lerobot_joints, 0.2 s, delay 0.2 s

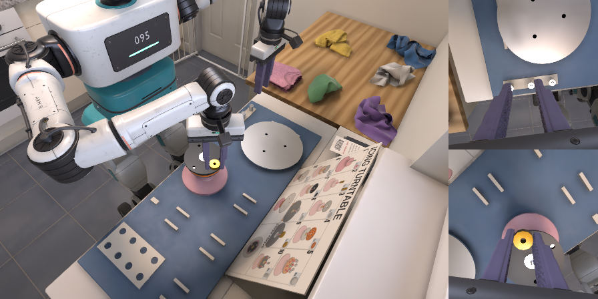R joints 91 21 -81 92 -89 100 -64, 462 -60 157, 0 0 -100, -70 -71 0, 28. L joints 127 60 -117 119 -72 87 -122, 380 269 185, 0 0 -100, 6 -100 0, 36. Torso joints 333. Base. Camera 735 -376 746, -38 49 -78, 76 65 4
{"right_j1.pos": 90.8, "right_j2.pos": 20.7, "right_j3.pos": -80.6, "right_j4.pos": 91.7, "right_j5.pos": -89.1, "right_j6.pos": 99.7, "right_j7.pos": -64.4, "right_grip.pos": 22, "left_j1.pos": 127.1, "left_j2.pos": 60.3, "left_j3.pos": -116.5, "left_j4.pos": 119.3, "left_j5.pos": -71.6, "left_j6.pos": 87.3, "left_j7.pos": -122.4, "left_grip.pos": 28, "t1.pos": 332.7, "forward.pos": 0.0, "left.pos": 0.0, "turn_left.pos": 0.0}

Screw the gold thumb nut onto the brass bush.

{"right_j1.pos": 94.5, "right_j2.pos": 20.7, "right_j3.pos": -81.6, "right_j4.pos": 100.3, "right_j5.pos": -84.0, "right_j6.pos": 99.0, "right_j7.pos": -70.3, "right_grip.pos": 14, "left_j1.pos": 127.3, "left_j2.pos": 60.2, "left_j3.pos": -116.4, "left_j4.pos": 119.1, "left_j5.pos": -71.3, "left_j6.pos": 87.5, "left_j7.pos": -122.4, "left_grip.pos": 28, "t1.pos": 330.4, "forward.pos": 0.0, "left.pos": 0.0, "turn_left.pos": 0.0}
